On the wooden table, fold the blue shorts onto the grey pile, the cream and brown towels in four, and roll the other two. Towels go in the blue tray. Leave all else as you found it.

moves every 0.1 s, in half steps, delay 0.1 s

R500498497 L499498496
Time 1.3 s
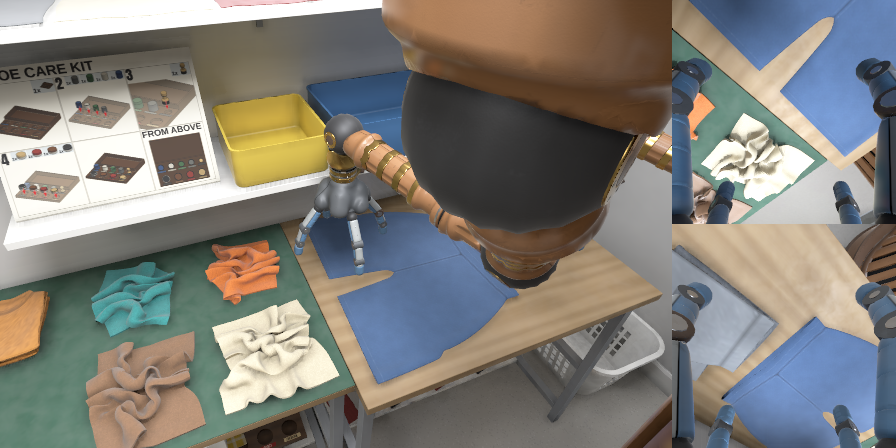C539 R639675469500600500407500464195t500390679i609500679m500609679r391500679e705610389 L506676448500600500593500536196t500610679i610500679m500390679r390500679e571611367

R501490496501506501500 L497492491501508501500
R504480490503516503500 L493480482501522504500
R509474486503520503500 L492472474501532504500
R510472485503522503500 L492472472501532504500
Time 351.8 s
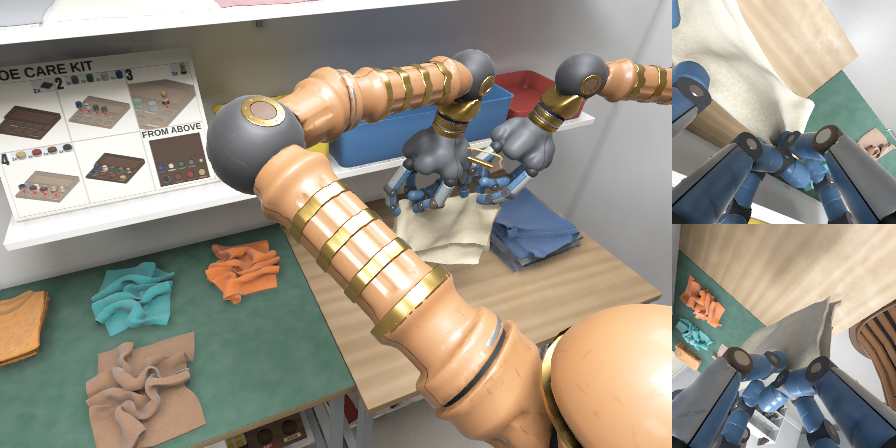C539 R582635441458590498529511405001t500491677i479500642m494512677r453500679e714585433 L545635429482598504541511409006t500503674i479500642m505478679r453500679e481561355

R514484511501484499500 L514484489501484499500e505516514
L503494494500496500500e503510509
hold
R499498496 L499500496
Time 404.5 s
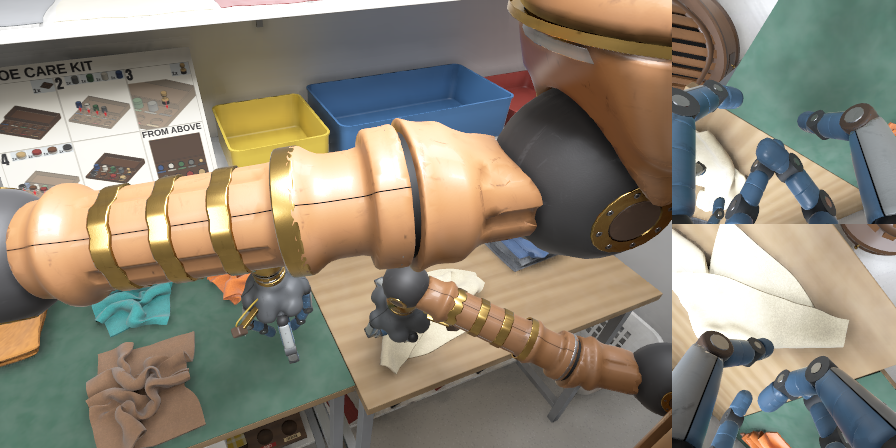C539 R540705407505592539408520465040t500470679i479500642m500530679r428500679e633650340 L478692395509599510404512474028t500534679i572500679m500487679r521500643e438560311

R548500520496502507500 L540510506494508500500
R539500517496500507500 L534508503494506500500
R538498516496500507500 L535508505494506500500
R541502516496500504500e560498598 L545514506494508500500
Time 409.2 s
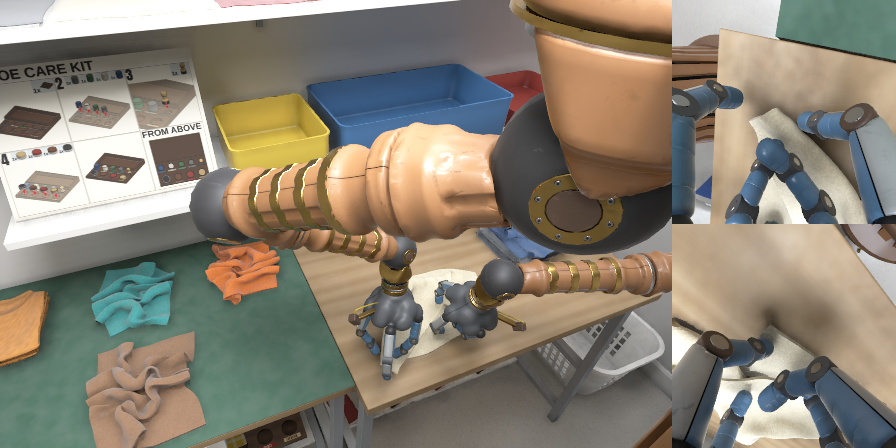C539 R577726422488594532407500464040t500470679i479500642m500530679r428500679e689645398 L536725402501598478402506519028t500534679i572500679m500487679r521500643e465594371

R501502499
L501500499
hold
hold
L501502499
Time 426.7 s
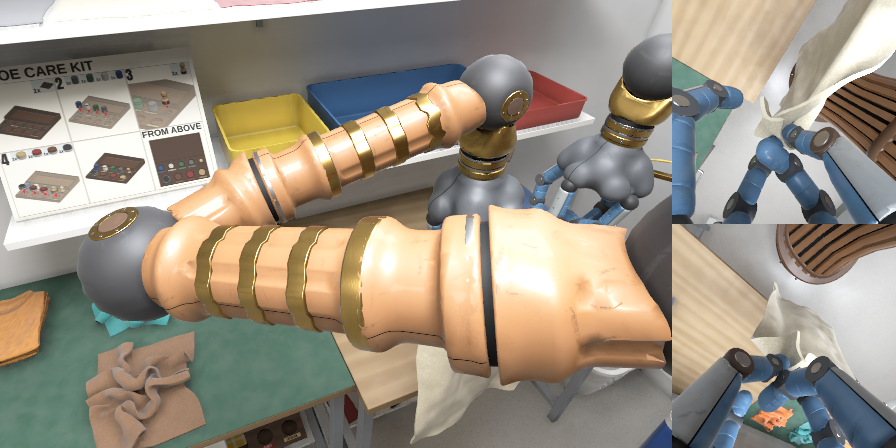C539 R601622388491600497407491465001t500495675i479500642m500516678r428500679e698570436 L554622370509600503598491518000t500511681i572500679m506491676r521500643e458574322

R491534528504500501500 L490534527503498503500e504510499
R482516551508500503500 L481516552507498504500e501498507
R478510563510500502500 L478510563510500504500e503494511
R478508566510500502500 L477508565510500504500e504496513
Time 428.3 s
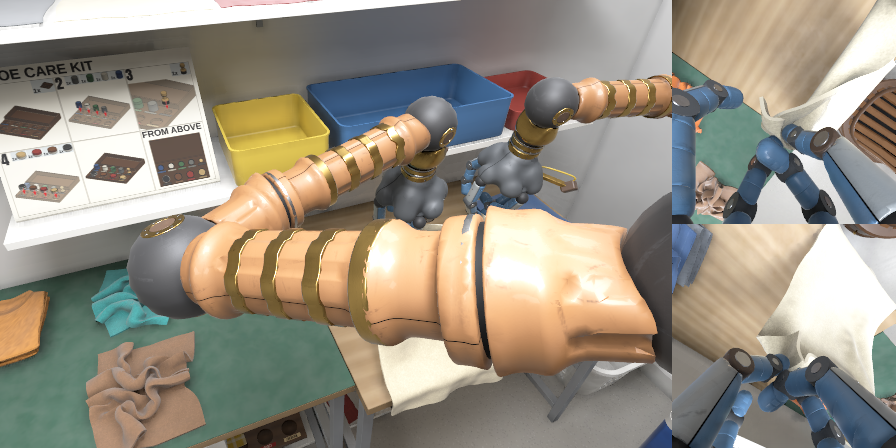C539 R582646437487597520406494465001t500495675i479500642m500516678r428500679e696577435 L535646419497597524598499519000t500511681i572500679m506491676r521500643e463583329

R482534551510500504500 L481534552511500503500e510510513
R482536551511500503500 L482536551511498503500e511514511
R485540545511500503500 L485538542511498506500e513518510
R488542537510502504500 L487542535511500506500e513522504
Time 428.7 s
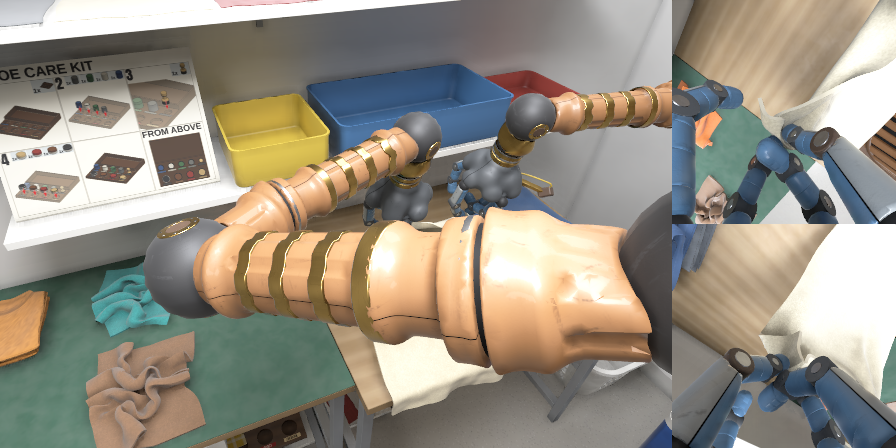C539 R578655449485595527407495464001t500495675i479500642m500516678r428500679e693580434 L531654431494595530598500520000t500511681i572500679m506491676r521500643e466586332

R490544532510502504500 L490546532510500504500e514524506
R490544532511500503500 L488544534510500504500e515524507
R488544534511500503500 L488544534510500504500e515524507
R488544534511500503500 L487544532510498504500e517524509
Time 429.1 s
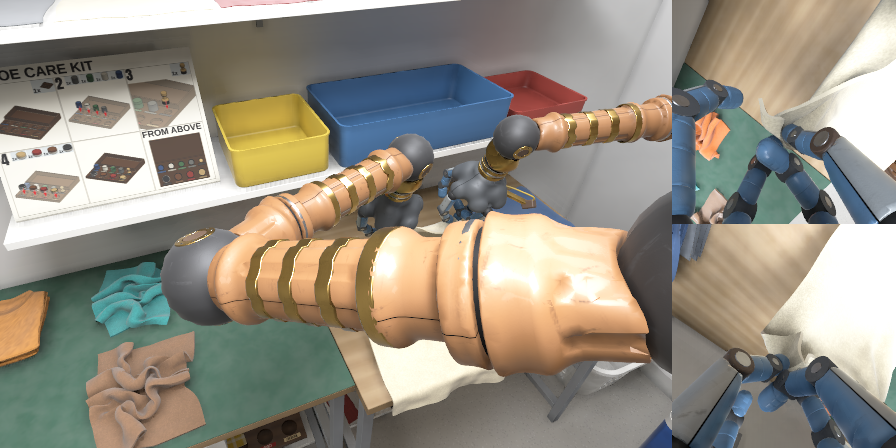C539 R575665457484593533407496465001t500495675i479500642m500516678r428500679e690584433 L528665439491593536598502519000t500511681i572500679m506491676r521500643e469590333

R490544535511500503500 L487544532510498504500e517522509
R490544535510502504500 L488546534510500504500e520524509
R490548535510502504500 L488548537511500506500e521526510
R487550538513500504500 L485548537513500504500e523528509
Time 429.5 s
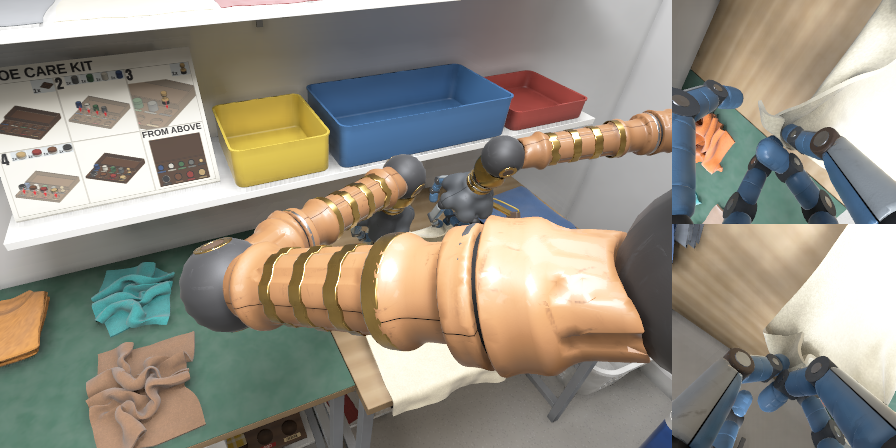C539 R572676465482590539406497465001t500495675i479500642m500516678r428500679e687589432 L525676448488590542598504520000t500511681i572500679m506491676r521500643e472595335

R485550539513500504500 L485550537511500503500e523528509
R488548539511500506500 L487548538513500504500e525528512
R488548539511500506500 L487548538513500504500e527528513
R490546535510502504500 L487546535511500503500e527526513
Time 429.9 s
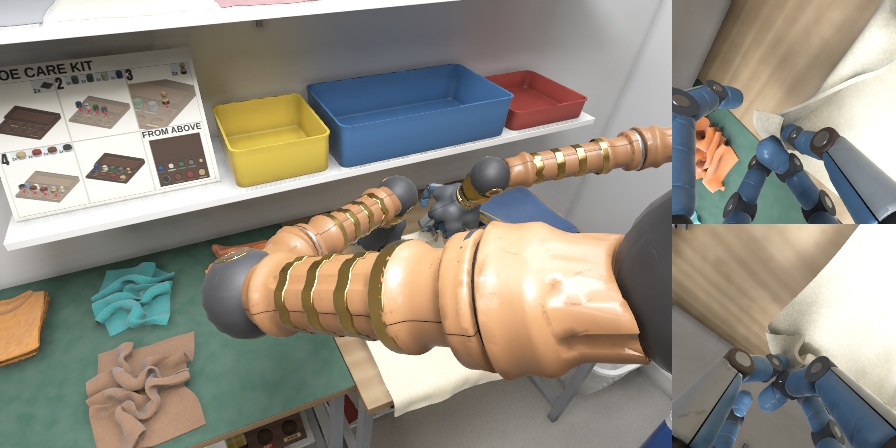C539 R568688474479586546407497465001t500495675i479500642m500516678r428500679e683595429 L522688457485586548598505520000t500511681i572500679m506491676r521500643e477601336

R495526521 L493526521
R500506506504500501500 L497506506504500501500
hold
R501496499
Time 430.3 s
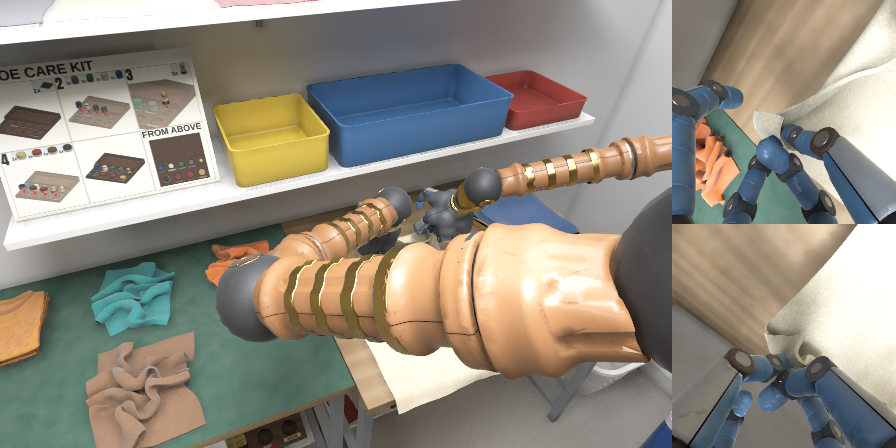C539 R567693478478584550406497465001t500495675i479500642m500516678r428500679e680599428 L520693461484584552598506521000t500511681i572500679m506491676r521500643e480604338

hold
hold
hold
hold
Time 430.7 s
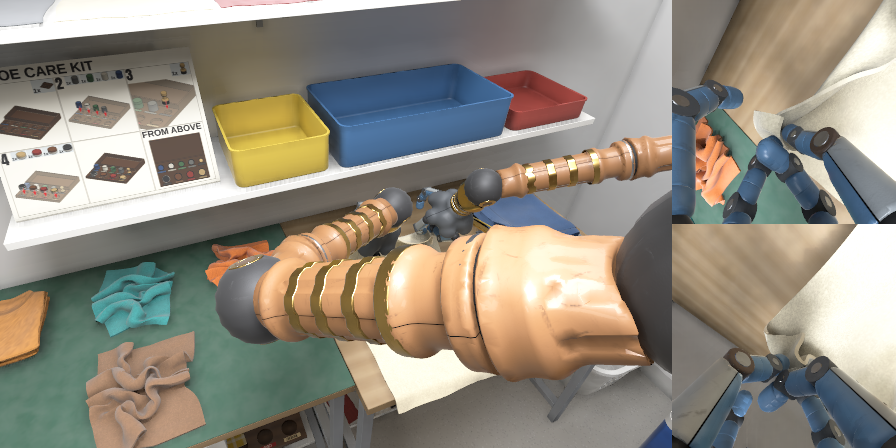C539 R567693478478584550406497465001t500495675i479500642m500516678r428500679e680599428 L520693461484584552598506521000t500511681i572500679m506491676r521500643e480605337

hold
hold
hold
hold
hold
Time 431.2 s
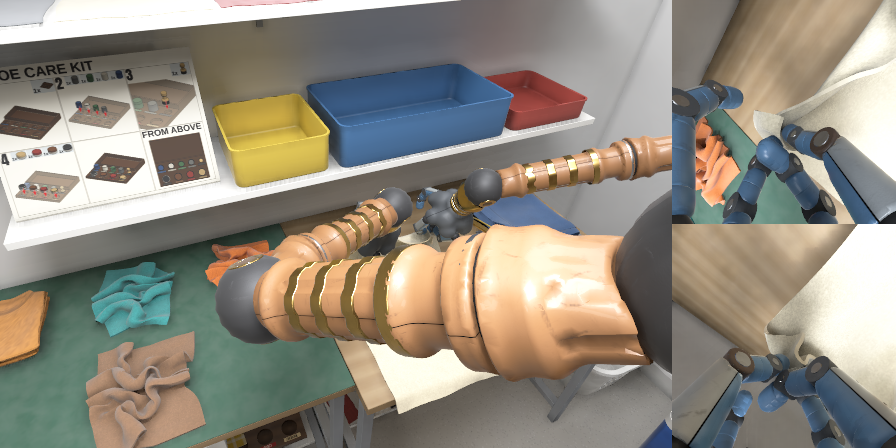C539 R567693478478584550406496465001t500495675i479500642m500516678r428500679e680599428 L520693461484584552598506521000t500511681i572500679m506491676r521500643e480605337

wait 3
R501496499 L501496499
hold
Re496502504 Le501506507
Re498506507 Le498510507
Re500510506 Le498510507
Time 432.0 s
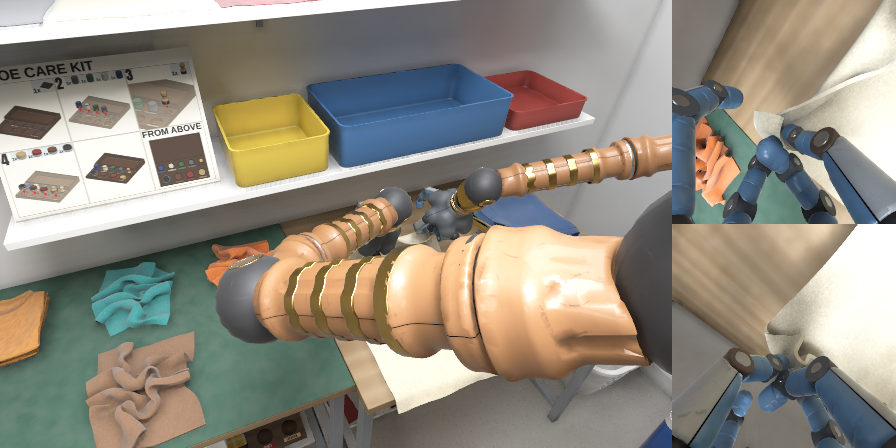C539 R567693478478584550406496465001t500495675i479500642m500516678r428500679e680599428 L520693461484584552598506521000t500511681i572500679m506491676r521500643e480605337

Re500512506 Le498510507
Re500512506 Le496514507
R503496497e501514507 Le496516507
Re501514507 Le494516508
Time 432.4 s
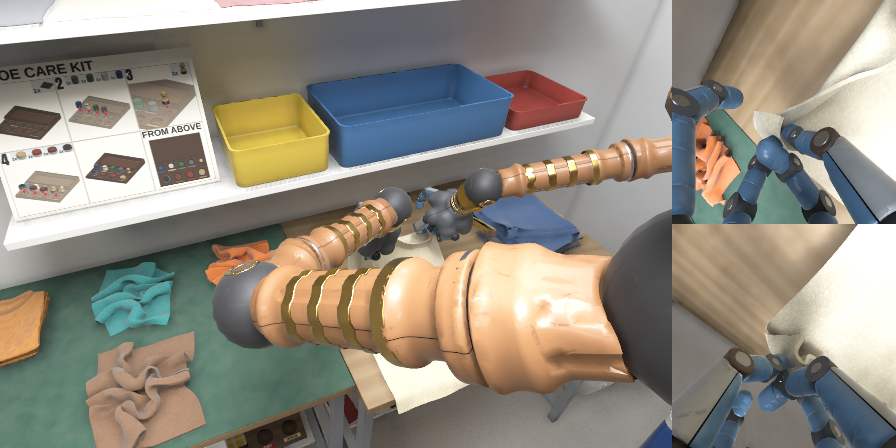C539 R567693478478584550406496465001t500495675i479500642m500516678r428500679e681601429 L520693461484584552598506521000t500511681i572500679m506491676r521500643e478608337

Re500516508 L500496497e494516508
Re500518508 Le494518508
Re500520508 Le494520508
Re500520508 Le494522508
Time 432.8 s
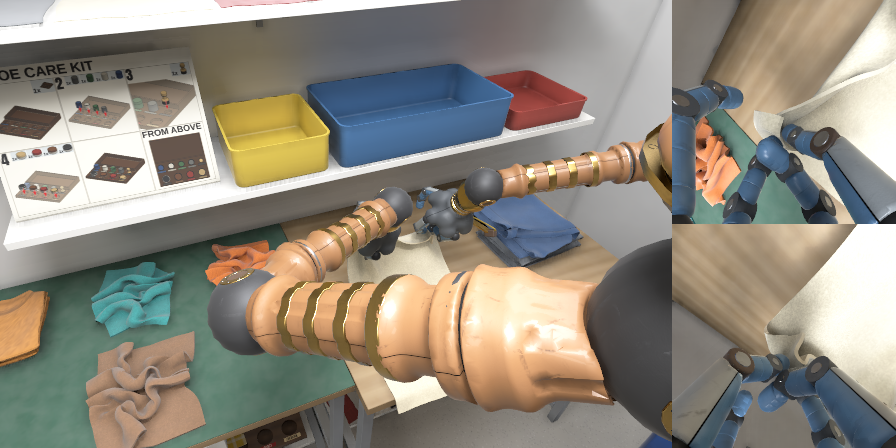C539 R567693478478584550406496465001t500495675i479500642m500516678r428500679e682605431 L520692461484584552598506521000t500511681i572500679m506491676r521500643e476612338

Re500520508 Le494522508
Re500520508 Le496520510
Re500518508 Le496520510
Re500520508 Le496520510
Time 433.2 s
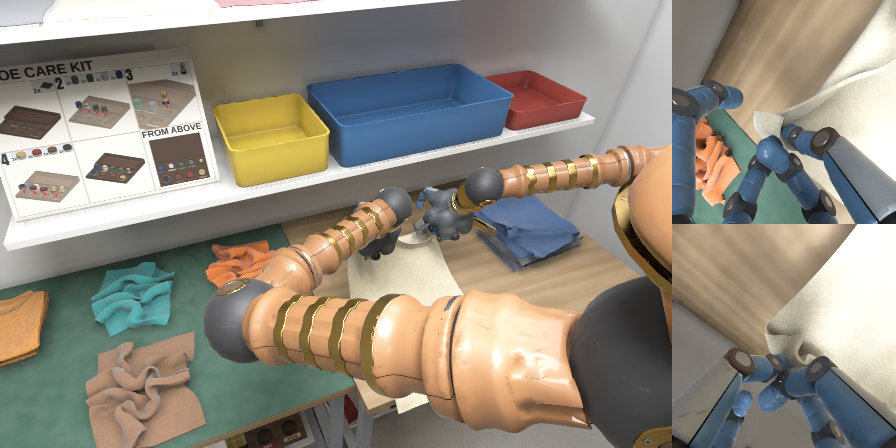C539 R567692478478584550406496465001t500495675i479500642m500516678r428500679e684609433 L520692461484584552598506521000t500511681i572500679m506491676r521500643e474617338

Re498520507 Le496522510
Re498520507 Le496522510
Re498520507 Le496520510
Re498520507 Le496520510
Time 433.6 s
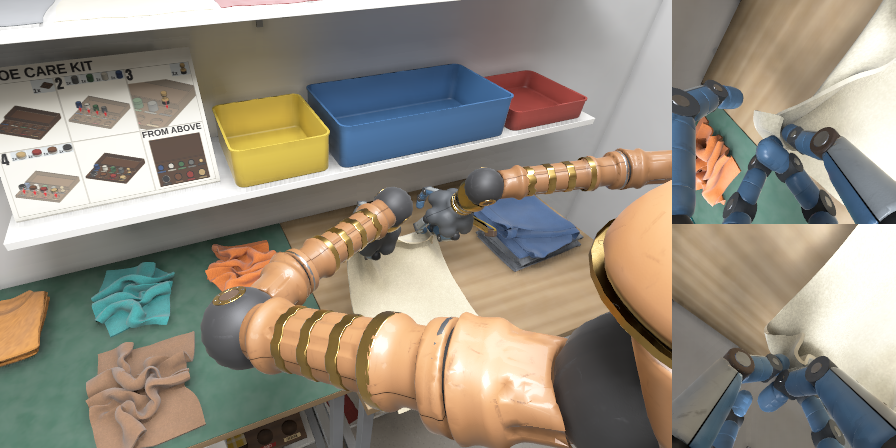C539 R567692478478584550406496465001t500495675i479500642m500516678r428500679e685614434 L520692461484584552598506521000t500511681i572500679m506491676r521500643e472621339

Re498518507 Le497520511
Re498518507 Le497520511
Re498520507 Le497520511
Re498520507 Le497520511
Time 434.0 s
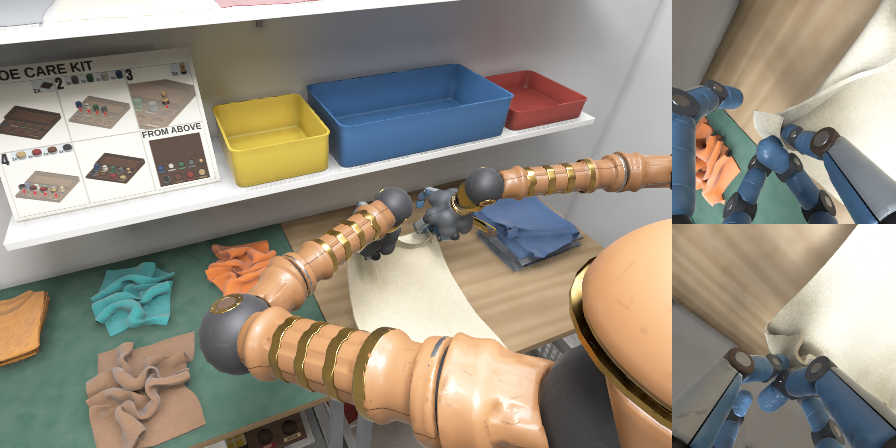C539 R567692478478584550406496465001t500495675i479500642m500516678r428500679e685618436 L520692461484584552598506521000t500511681i572500679m506491676r521500643e470626339

R503498500e498520507 Le497520511
Re497522506 Le497520511
Re497520506 L501498499e498518510
Re496516504 Le498516510
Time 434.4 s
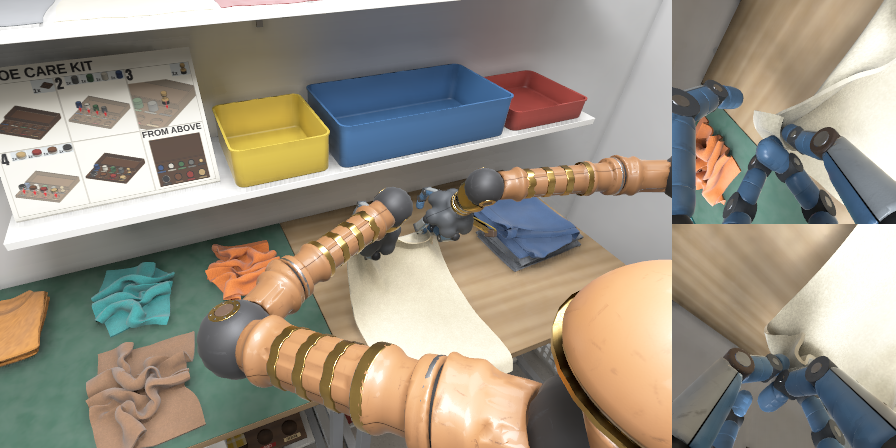C539 R567693478478584550406496465001t500495675i479500642m500516678r428500679e686622437 L520692461484584552598506521000t500511681i572500679m506491676r521500643e469630340

R501500499e496514504 Le500514508
Re496512504 Le500512508
L501500499
Re496510501 Le503510506
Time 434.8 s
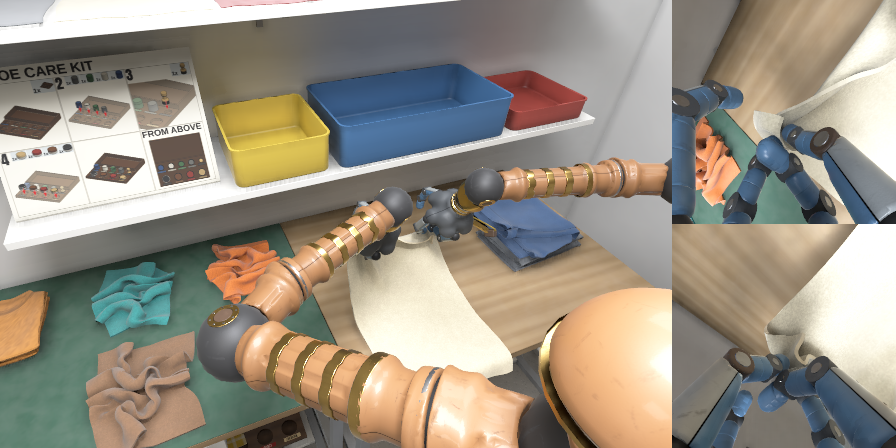C539 R567693478478584550406496465001t500495675i479500642m500516678r428500679e686625438 L520692461484584552598506521000t500511681i572500679m506491676r521500643e468633341

hold
Re496508501 Le503506506
hold
hold
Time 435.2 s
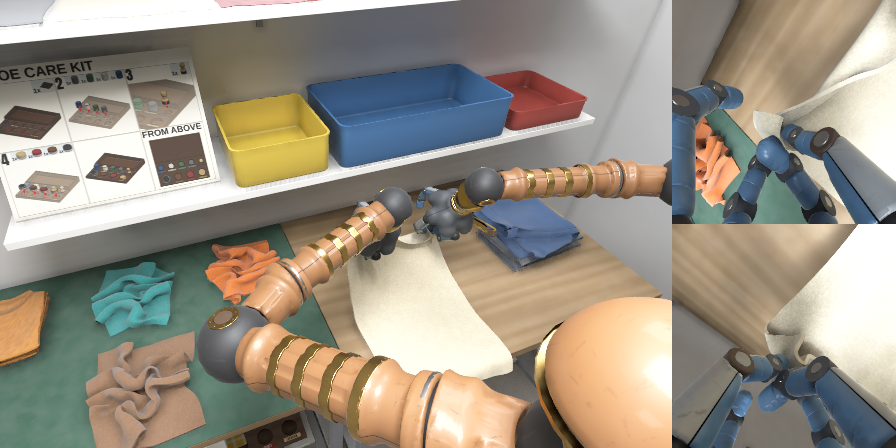C539 R567692478478584550406496465001t500495675i479500642m500516678r428500679e686626438 L520693461484584552598506521000t500511681i572500679m506491676r521500643e467634341

hold
hold
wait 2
R496518518503500500500 L491516517501498501500
R490534538504500501500 L484534535504498501500
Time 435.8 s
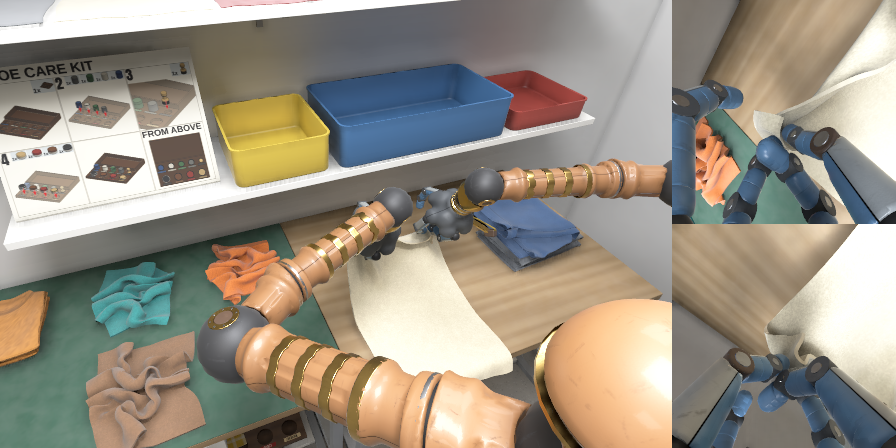C539 R567693478478584550406496465001t500495675i479500642m500516678r428500679e686626438 L520693461484584552598506521000t500511681i572500679m506491676r521500643e467634341

R487540544506500503500 L481542544507498502500e518522516
R487538544506500503500 L483540542507498502500e520518520
R487538544506500503500 L481538541507498502500e520522517
R487538544507500502500 L481538541507498502500e522524517
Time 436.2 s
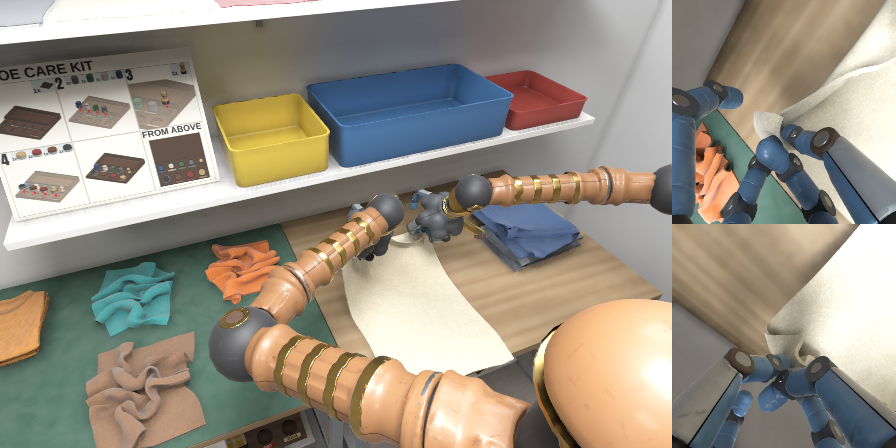C539 R563701488477582552406496465001t500495675i479500642m500516678r428500679e683631438 L516701470482582554597506522001t500511681i572500679m506491676r521500643e471638344

R488538542507500502500 L483538542507498502500e524522519
R490538544506502503500 L481538541507498502500e524522519
R490540544507502504500 L481538541507498502500e525522520
R488536545507500502500 L480536542507498502500e527520522
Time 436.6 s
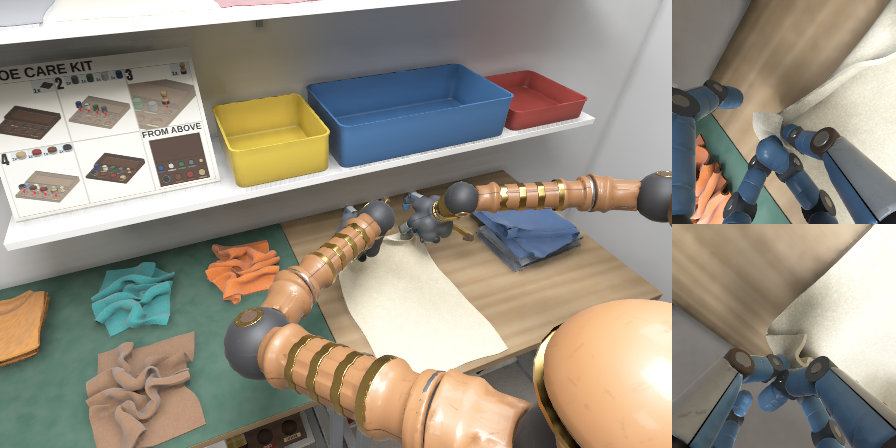C539 R560710498476580555406496465001t500496675i479500642m500516678r428500679e677635437 L512710480481580558597505524001t500511681i572500679m506491676r521500643e475643348

R485524554 L478526549e529508533
R482514559 L475514558e533498543
R482510562 L475508561e538492547
R484506558 L477506556e538492544
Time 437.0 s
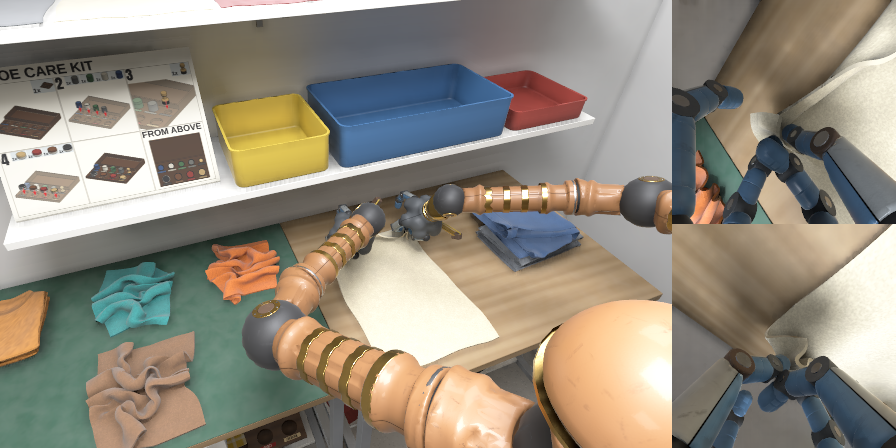C539 R556717510476578557406497465001t500496674i479500642m499517678r428500679e669637436 L507717492481578559597505525001t500511681i572500679m506491676r521500643e481644354

R491502534 L484502532
R498498510
L497494497
hold
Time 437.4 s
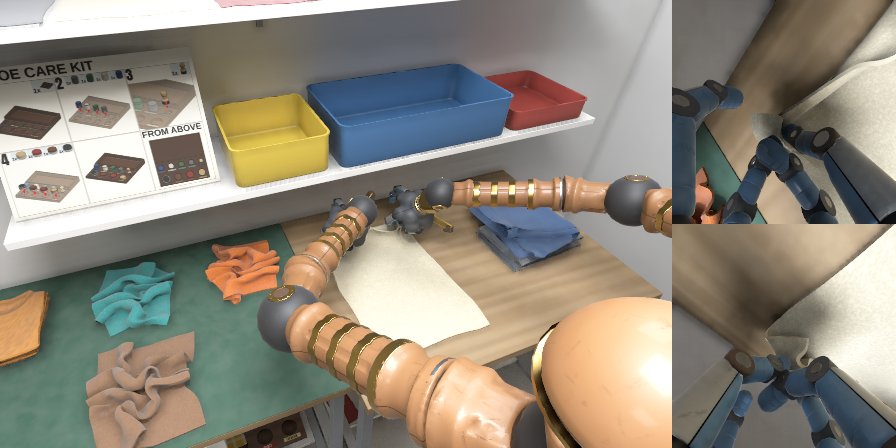C539 R552718518476578557406497465001t500496674i479500642m499517678r428500679e663637436 L504718500481578559597505525001t500511681i572500679m506491676r521500643e485643360

R506498500501500501500
hold
R509494492 L503494489
R516480470 L510478468
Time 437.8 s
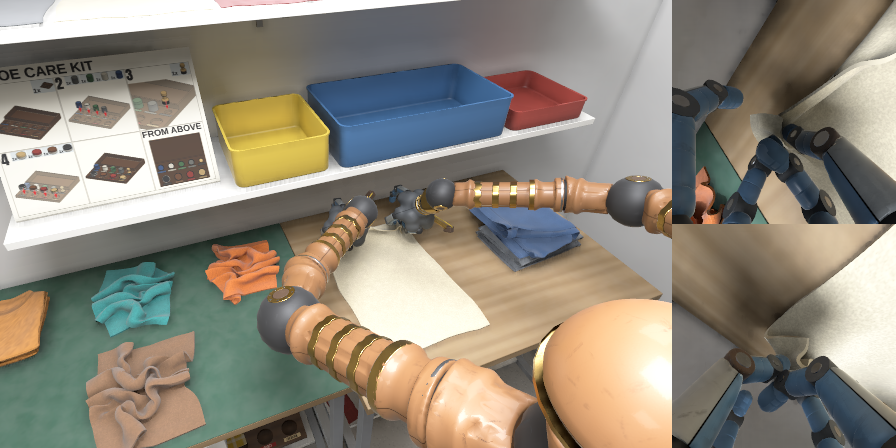C539 R553718518475578558407496464001t500496674i479500642m499517678r428500679e663637436 L504718500481578560597505525001t500511681i572500679m506491676r521500643e485643360

R523466452 L518466452e476496478
R526462447e537486506 L519462445e475492477
R525464448 L520464447499498501500e478494477
R523466455497500497500 L518468452e483494483
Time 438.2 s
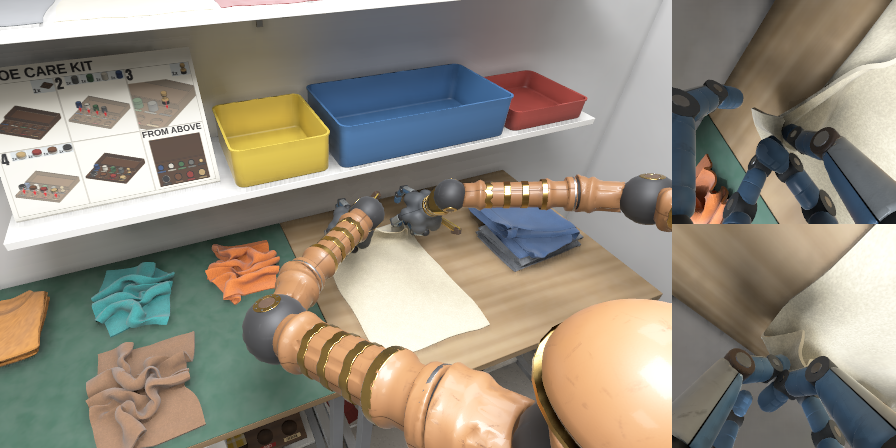C539 R556712509475577558407496464001t500496674i479500642m499517678r428500679e672636437 L508712491481577560597505525001t500511681i572500679m506491676r521500643e479643354

R522468459494500497500 L515470458497500500500e485492484
R520468461494502497500 L515468458e485488487
R519468459493502496500 L515468455497498500500
R520466458493500496500 L513466456494498500500
